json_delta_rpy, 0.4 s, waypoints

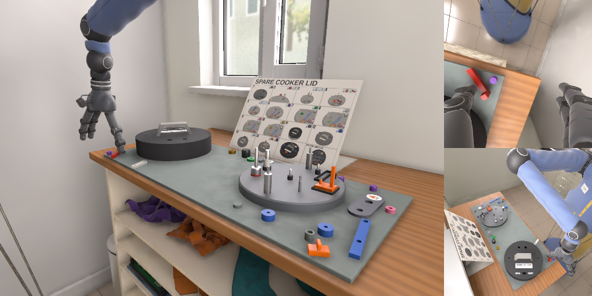R 407 300 47, -7 12 -99, -53 84 14, 152, tips 0 -92 176, 15 90 178, -15 90 178. Base. Camera 362 -701 278, 43 86 -27, 89 -45 -1

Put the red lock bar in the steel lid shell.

{"arm": {"position": {"x": 0.0, "y": -0.6, "z": 27.2}, "thumb": {"thumb_x": 0.0, "thumb_y": -0.5, "thumb_z": 0.1}, "index": {"index_x": 0.0, "index_y": 0.1, "index_z": 0.0}, "middle": {"middle_x": 0.0, "middle_y": 0.3, "middle_z": -0.1}}}
